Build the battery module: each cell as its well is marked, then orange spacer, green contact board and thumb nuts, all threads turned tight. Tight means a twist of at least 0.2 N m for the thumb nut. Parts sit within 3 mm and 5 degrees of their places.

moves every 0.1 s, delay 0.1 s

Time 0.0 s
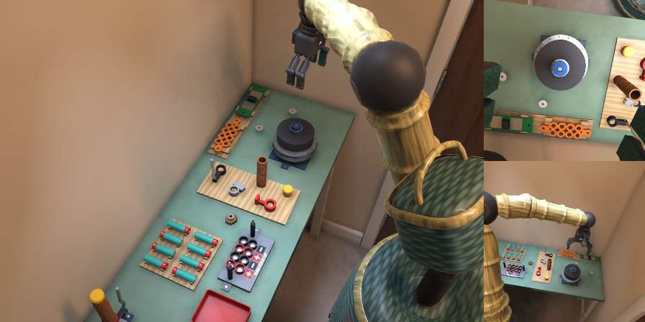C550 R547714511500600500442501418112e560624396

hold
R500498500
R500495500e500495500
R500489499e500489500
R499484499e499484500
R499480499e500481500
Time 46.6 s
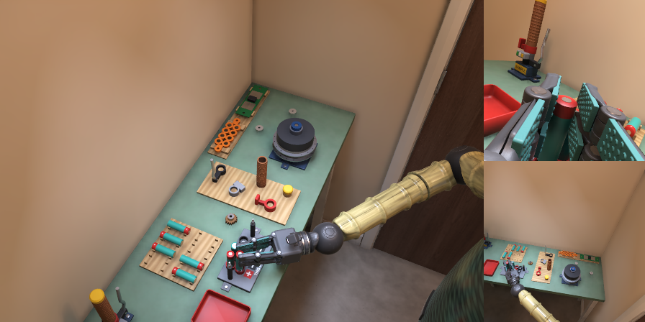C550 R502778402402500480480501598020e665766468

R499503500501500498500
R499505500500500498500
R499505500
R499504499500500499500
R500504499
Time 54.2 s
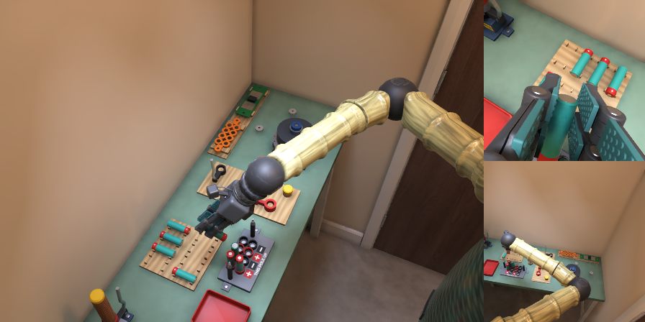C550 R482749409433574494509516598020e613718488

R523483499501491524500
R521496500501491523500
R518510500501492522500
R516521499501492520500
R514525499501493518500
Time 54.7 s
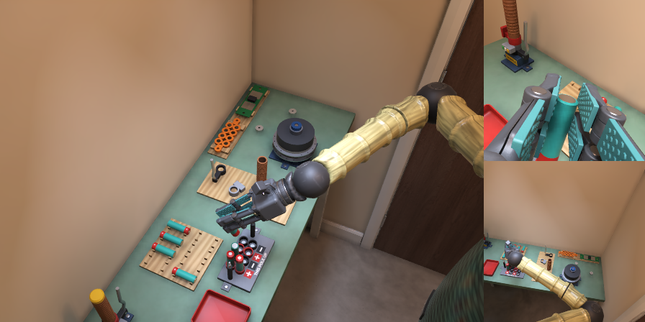C550 R493748409411542482487513598020e642729490

R512524500501494515500e535527490
R510523500501496513500e528522490
R509522500500496512500e525525487
R509520499500496511500e526531484
R508520499501496509500e524534481
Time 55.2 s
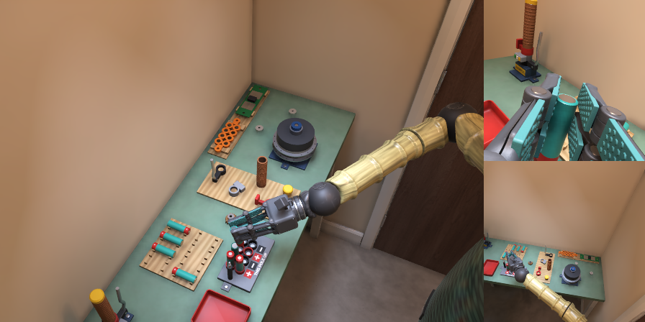C550 R499760408405519474475507596020e658743484

R507519500501497509500e523536478
R507519499500497509500e523539474
R507521500500497509500
R507523500501497509500
R506524500501498507500
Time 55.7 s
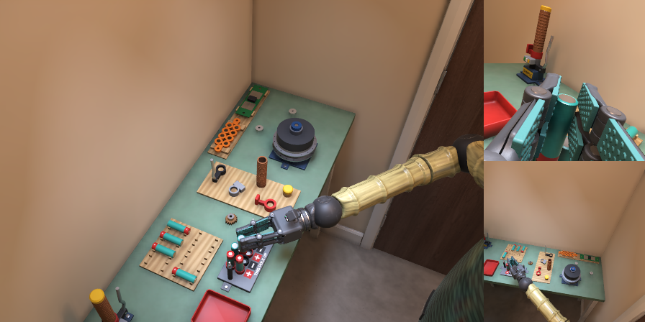C550 R503770408405505468468502595020e668759473

R503519499500499504500
R501512499
R500506500
hold
hold
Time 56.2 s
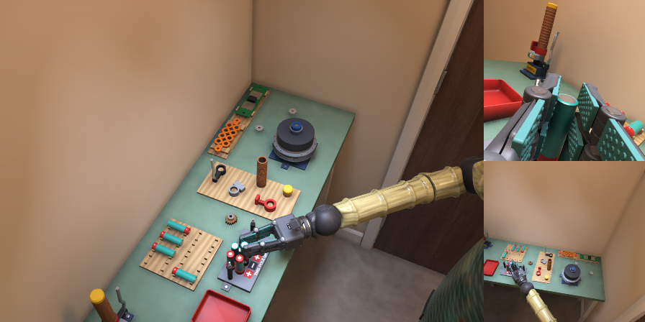C550 R505778409406500466466500594020e674771462

R499499499
hold
hold
R499499499
hold
hold
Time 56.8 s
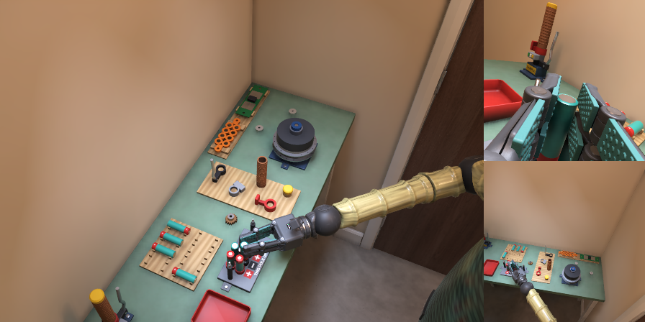C550 R504777408406500466466500594020e674771463

hold
R500500499
R501502499
R501503499
R501504500
R500505500
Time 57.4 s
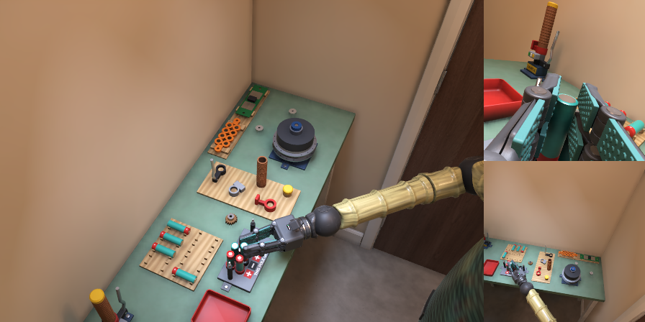C550 R505778408406500466466500594020e674771462

R500505500
R500505500
R500505500
R500506499
R500507499500500500500
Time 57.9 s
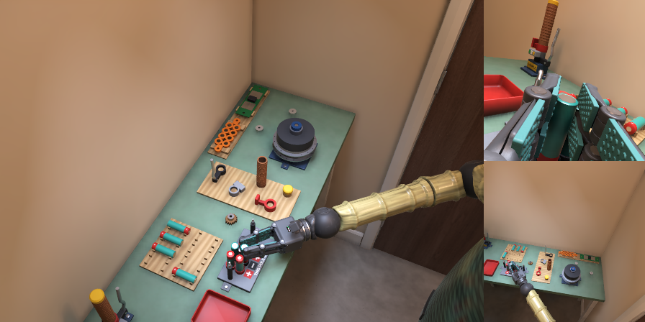C550 R505781408406500466466500594020e675774460

R500505499
R500503500
R500503500
hold
hold
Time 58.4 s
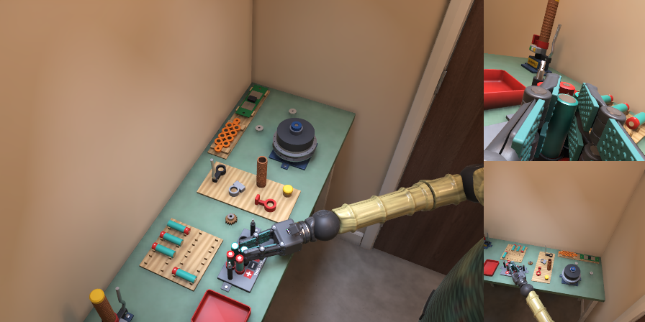C550 R505783408406499466466500594020e675775458

R500500499500500499510
R500499499500500499505
R501495499
R502488501
R503479502500501499500
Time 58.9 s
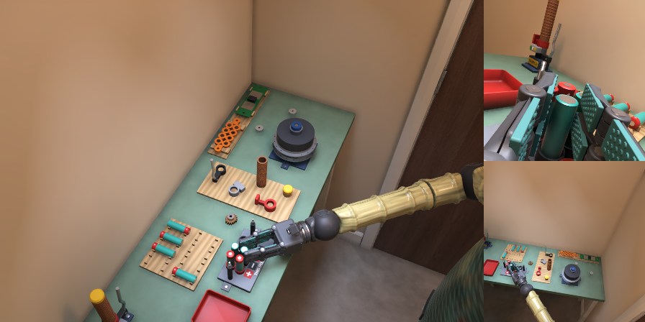C550 R505782408406500466466500594025e675773460

R502472503500503498500
R496471506499506495500
R489474508499509491506
R480483512499512487500e468469529
R473493514499514485500
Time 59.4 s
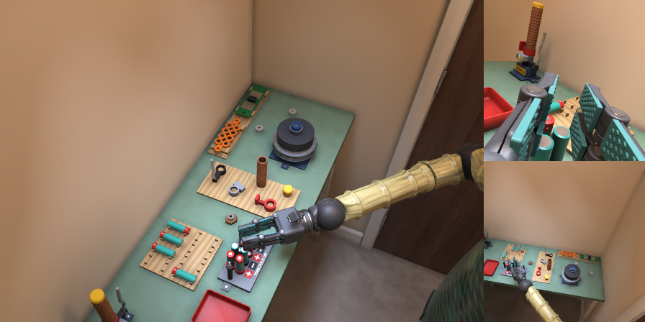C550 R503769411403507475475503597028e670761471

R467501516499515484500
R462507518499517482500
R459511520499518481500
R459511520499519481500e434499498
R460511519499519481500e433501492
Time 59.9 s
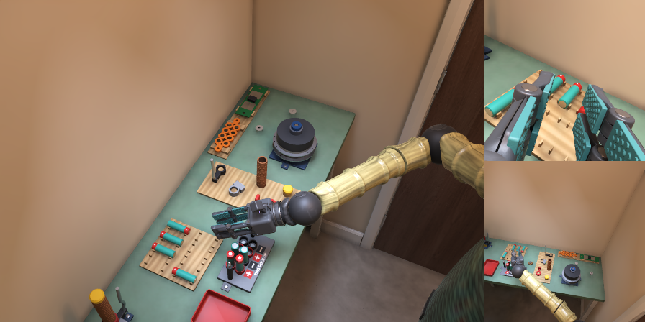C550 R484770421407537504507508599031e642754478

R460511519499518481500e433500489
R465512516499515483500e441499487
R473513512500513487500
R482511509500509491500
R490509505500505495500
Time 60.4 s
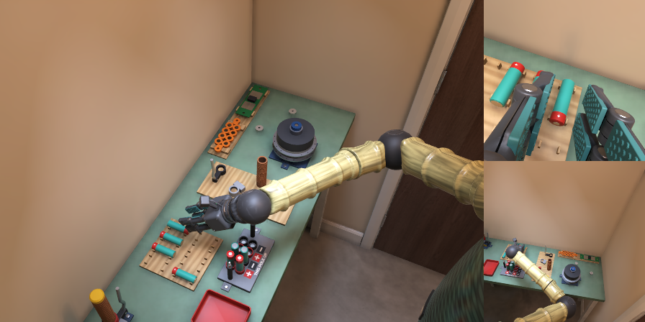C550 R465777430429564529539502592031e610754472

R496506502
R499502500500501500500
hold
hold
hold
hold
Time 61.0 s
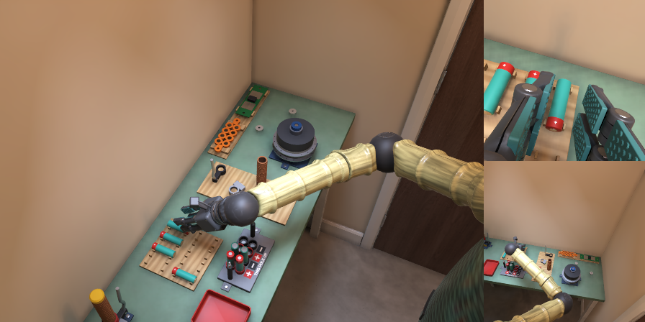C550 R462780431433567532543500590031e606754470

R501501500
R501501501
hold
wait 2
R498502500
R496506501
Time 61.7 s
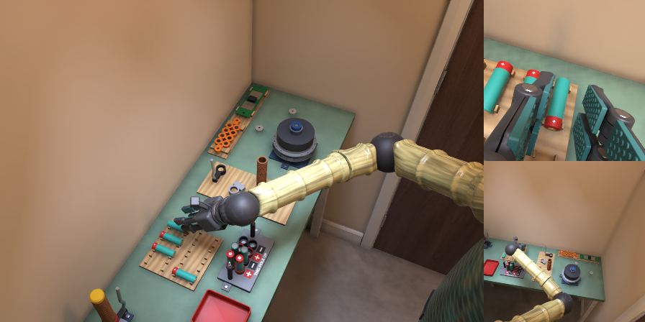C550 R462780432433567532543500590031e606754470

R494510502
R492514504
R491516504
R491516504e497507494
R493513503e498507494
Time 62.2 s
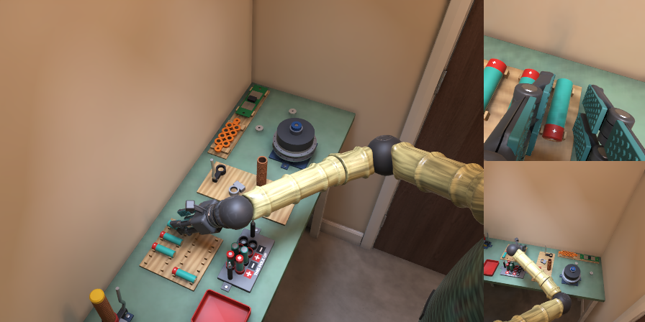C550 R458787433433567532543500590031e604755469

R495510502
R497505501
R499503500
hold
hold
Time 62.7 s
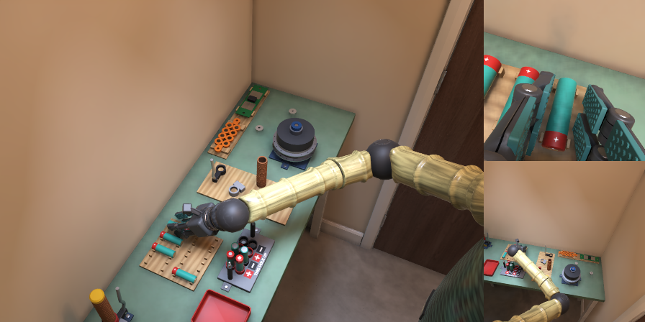C550 R456791434433567532543500590031e604758467

R500499500500500500480
hold
hold
hold
hold
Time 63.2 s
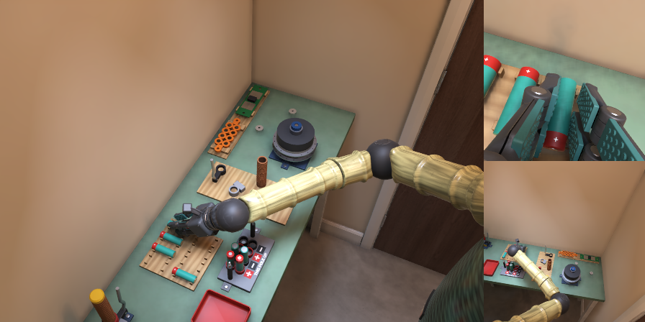C550 R456791434433567532543500590020e604758467

hold
R500495500
R501489500
R502482499498501500500
R504477498496503499500
R508478497492506498500
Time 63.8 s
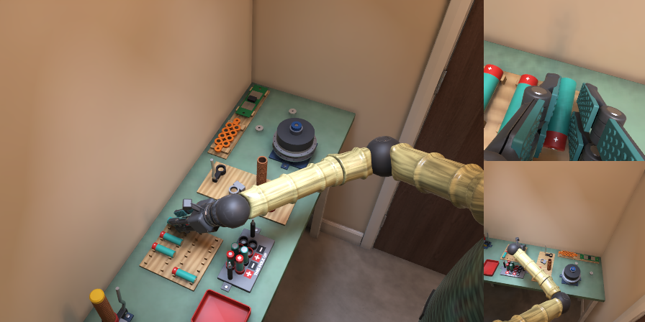C550 R457784434434568531545503589020e603755469

R512482496488510497500e499502499
R516487496484513496500
R519492494482515496500
R520495494481516495500
R520496494480516495500
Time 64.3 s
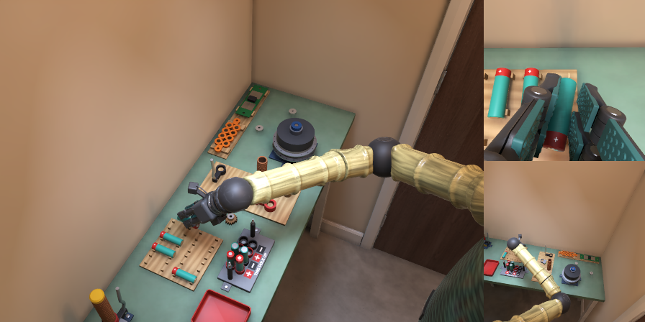C550 R465778432444579525563521574020e604756468

R520495494479516495500
R521495494479516495500e507504500
R520495494480516495500e508492509
R520495494480517495500e511485514
R520494494480516495500e513487513
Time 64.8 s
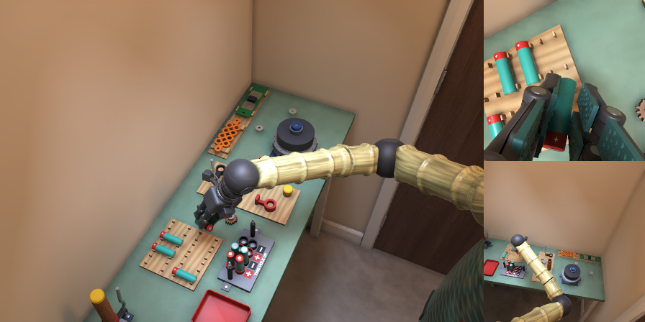C550 R476775429457590507584537540020e607758468

R521495494479516495500e516488513
R521495493479516495500e518491512
R520494494479516496500e520487514
R520494494479516495500e522482516
R520494494479516495500e524486513
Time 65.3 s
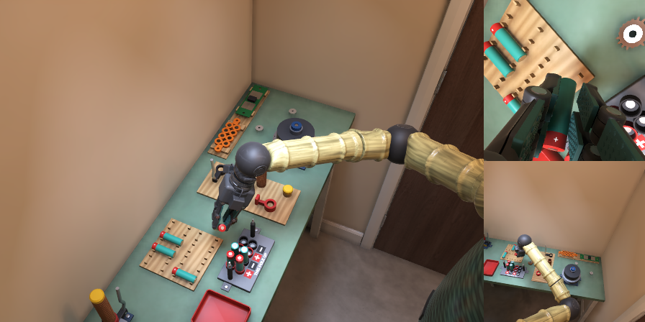C550 R488772426464592483593536497020e616751476

R520495494479516496500e526487512
R519496494479516496500e527492509
R518498494479516495500e528497506
R517504494480516495500e529495506
R513511496481515496500e528499503
